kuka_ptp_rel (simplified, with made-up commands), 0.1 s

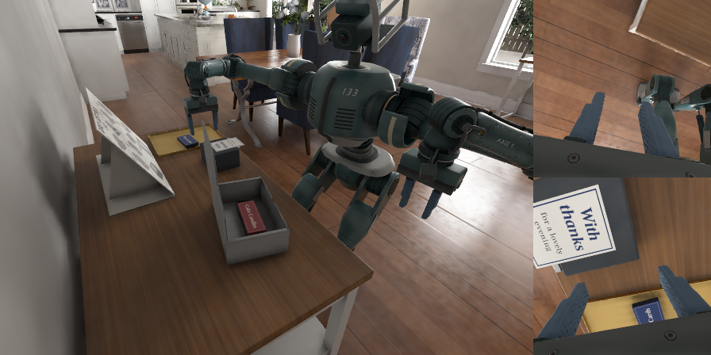R joints 106 79 -96 114 98 -98 -43, 378 -369 124, -1 1 -100, 98 -19 -1, 81. L joints 140 94 -115 131 104 -110 39, 283 375 161, 1 0 -100, -2 -100 0, 41. Torso joints 251. Base. Camera 855 511 551, -56 -62 -55, -75 66 2

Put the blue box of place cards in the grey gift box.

R: PTP_REL {A1 -0.48, A2 1.78, A3 0.42, A4 -2.13, A5 -1.30, A6 -0.52, A7 -4.82}
L: PTP_REL {A1 -0.02, A2 0.01, A3 -0.03, A4 -0.04, A5 -0.03, A6 0.02, A7 -0.06}
